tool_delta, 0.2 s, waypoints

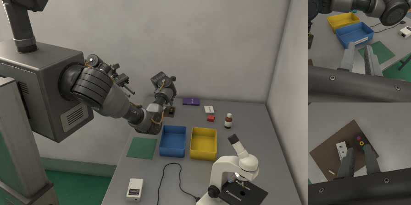R 69 764 1283, 26 88 40, 84 0 -54, 20. L -135 632 1164, 69 32 -64, -71 17 -68, 20. Camera 839, -1 51 86, 100 2 0

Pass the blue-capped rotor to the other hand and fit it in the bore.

R490500484500514500500 L500500500
